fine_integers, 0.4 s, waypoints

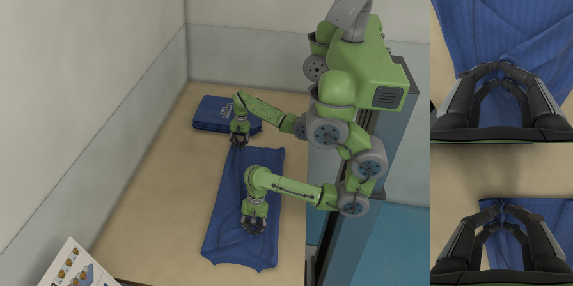R 379 -304 29, 0 0 -100, -100 1 0, 0, tips 18 -6 147, 18 9 147, -18 8 147, -18 -8 148. L 257 194 34, 0 0 -100, 100 0 0, 0, tips 18 4 147, 18 -11 147, -18 -9 147, -18 7 147. Base. Camera 230 1113 1130, 15 -78 -61, -98 -19 1
37890,-30366,2875,22073,-22311,33,0,1802,-648,14710,1842,950,14740,-1842,790,14723,-1842,-816,14761,25700,19401,3417,22263,22165,83,0,1843,401,14723,1842,-1105,14736,-1842,-860,14699,-1842,746,14718,0,0,0

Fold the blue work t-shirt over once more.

37313,-30334,2998,22065,-22308,15,3869,1800,-2966,14627,1842,2974,14644,-1842,2967,14622,-1842,-2955,14668,25094,19410,3539,22272,22168,72,3725,1844,2911,14655,1842,-2930,14660,-1842,-2967,14636,-1842,2943,14653,-16,-2,0
